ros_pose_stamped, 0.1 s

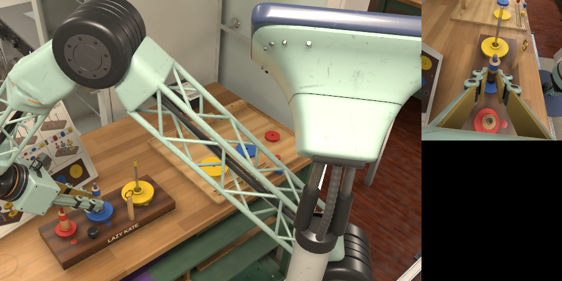R 627 272 101, 0 -71 -70, -100 -1 0, 21. Base. Camera -236 603 1012, 59 -52 -62, -63 -77 4
pose: {position: {x: 0.6270, y: 0.2721, z: 0.1007}, orientation: {x: 0.655, y: -0.649, z: 0.273, w: 0.274}}
gripper: {position: 0.0205}
base: {forward: 0.0000, left: 0.0000, turn_left: 0.000}

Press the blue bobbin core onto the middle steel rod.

pose: {position: {x: 0.6221, y: 0.2731, z: 0.0987}, orientation: {x: 0.657, y: -0.650, z: 0.271, w: 0.270}}
gripper: {position: 0.0000}
